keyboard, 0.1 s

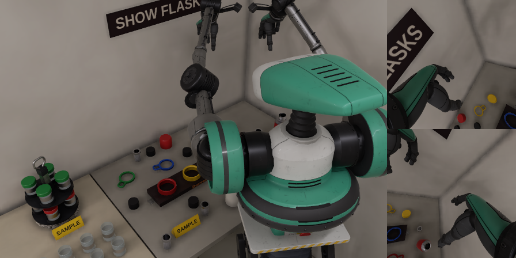R 265 616 1388, 0 100 0, -12 0 99, 96, tips 15 -12 123, 23 106 124, 6 106 125, -10 40 66, -21 39 60. L 52 636 1431, 2 100 0, 12 0 -99, 59, tips 15 -10 125, 24 -84 126, 6 -84 125, -10 -40 66, -22 -40 60. Base. Camera 1116, -2 60 80, 100 3 0

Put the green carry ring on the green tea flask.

L> a5 f5 s3 q1 z4 thumb 0 3 0 index 1 -2 0 middle 0 -3 0
